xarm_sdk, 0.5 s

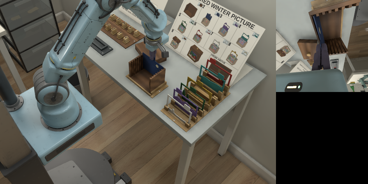R 512 -64 138, -1 0 -100, -100 0 1, 1. Camera -168 -731 1040, 42 48 -77, 74 -67 -1
arm.set_servo_cartesian([512.3, -64.2, 138.1, 179.7, 0.0, -89.8])
arm.set_gripper_position(6)

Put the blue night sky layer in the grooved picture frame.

arm.set_servo_cartesian([511.9, -64.8, 125.9, 179.9, 0.0, -89.8])
arm.set_gripper_position(183)
